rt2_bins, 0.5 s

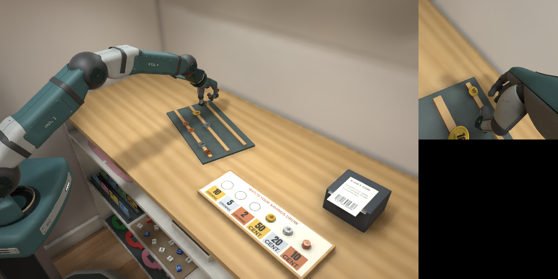R 567 561 35, -1 -1 -100, 68 73 -1, 13, tips 17 27 106, 17 67 108, 6 43 74. Camera 605 -563 694, -3 80 -60, 100 0 -6

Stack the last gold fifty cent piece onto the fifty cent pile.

0 121 150 120 127 127 134 219 128 128 128 128 128 128 128 128 128
